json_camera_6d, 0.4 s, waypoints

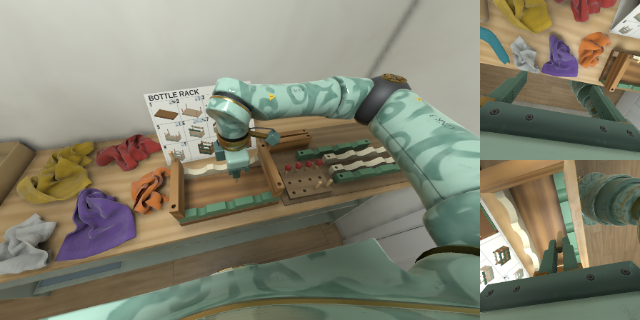R -12 31 445, 1 60 80, 20 78 -59, 10. L -527 -75 278, 0 60 80, 98 -16 12, 110. Base. Camera 596, 0 -61 -80
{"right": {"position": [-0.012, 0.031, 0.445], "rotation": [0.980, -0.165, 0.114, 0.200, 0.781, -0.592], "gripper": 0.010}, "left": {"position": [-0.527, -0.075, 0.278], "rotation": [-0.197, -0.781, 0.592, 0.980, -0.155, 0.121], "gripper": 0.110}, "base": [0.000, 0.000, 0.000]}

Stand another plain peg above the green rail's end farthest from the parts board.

{"right": {"position": [-0.151, 0.072, 0.413], "rotation": [0.980, -0.160, 0.121, 0.201, 0.782, -0.590], "gripper": 0.000}, "left": {"position": [-0.527, -0.075, 0.278], "rotation": [-0.197, -0.781, 0.592, 0.980, -0.156, 0.120], "gripper": 0.110}, "base": [0.000, 0.000, 0.000]}
